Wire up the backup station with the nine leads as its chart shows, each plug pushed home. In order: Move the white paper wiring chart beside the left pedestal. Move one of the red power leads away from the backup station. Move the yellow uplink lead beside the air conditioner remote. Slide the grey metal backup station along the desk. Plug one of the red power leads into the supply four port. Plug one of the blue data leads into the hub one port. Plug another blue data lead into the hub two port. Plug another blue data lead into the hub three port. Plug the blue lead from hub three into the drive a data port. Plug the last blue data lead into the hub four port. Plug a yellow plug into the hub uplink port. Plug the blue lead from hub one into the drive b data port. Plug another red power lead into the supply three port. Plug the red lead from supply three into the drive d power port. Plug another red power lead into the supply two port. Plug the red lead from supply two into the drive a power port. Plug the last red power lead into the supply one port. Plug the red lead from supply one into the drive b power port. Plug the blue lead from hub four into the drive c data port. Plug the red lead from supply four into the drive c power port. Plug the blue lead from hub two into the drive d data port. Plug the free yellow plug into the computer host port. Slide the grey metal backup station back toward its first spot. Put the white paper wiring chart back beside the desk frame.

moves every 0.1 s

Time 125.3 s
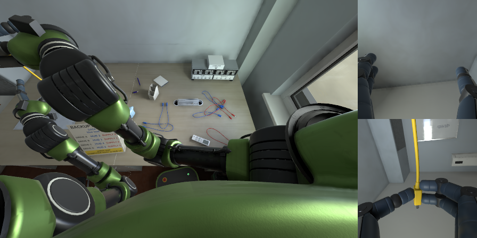C562 R412530309402487517483500402005t500489629i512511630m488511630e482621277 L368586335488486598402489487126t500575646i512426647m488426647e439655240 E488562

hold
hold
hold
hold
hold
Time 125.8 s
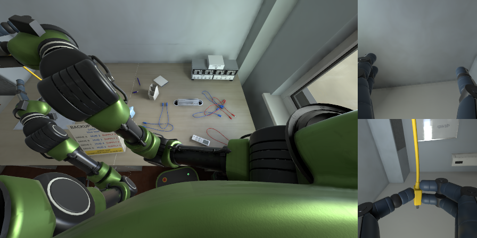C562 R412530309402487517483500402005t500489629i512511630m488511630e482621277 L368586335488486598402489487126t500575646i512426647m488426647e439655240 E488562

hold
hold
hold
hold
hold
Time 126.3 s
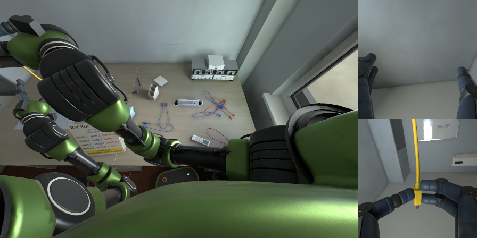C562 R412530309402487517483500402005t500489629i512511630m488511630e482621277 L368586335488486598402489487126t500575646i512426647m488426647e439655240 E488562

hold
hold
hold
hold
hold
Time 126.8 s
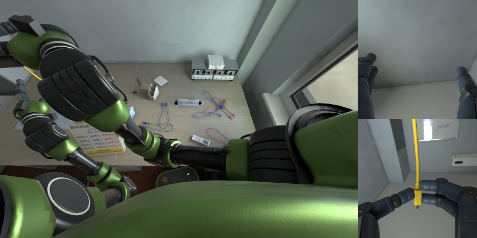C562 R412530309402487517483500402005t500489629i512511630m488511630e482621277 L368586335488486598402489487126t500575646i512426647m488426647e439655240 E488562

hold
hold
hold
hold
R502513499500501501500
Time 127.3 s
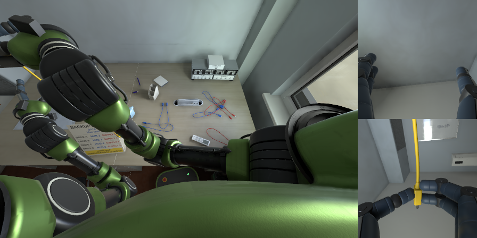C562 R412530309402487517483500402005t500489629i512511630m488511630e482621277 L368586335488486598402489487126t500575646i512426647m488426647e439655240 E488562

R501528499499501502500
R501544498499502502500
R502551498499502503500
R502558498499502502500
R502562498499502502500
